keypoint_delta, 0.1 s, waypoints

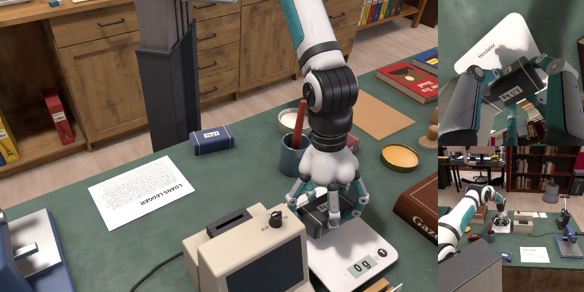R 208 555 451, 12 97 -19, 50 -22 -84, 60, tips 0 -38 148, 60 -19 147, 20 32 145, -20 32 145, -60 -18 147. Camera 629, -1 65 76, 100 1 0

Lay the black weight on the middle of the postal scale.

R503498496503496495490507518t500530486i463511492m489471486r511471486l536510492
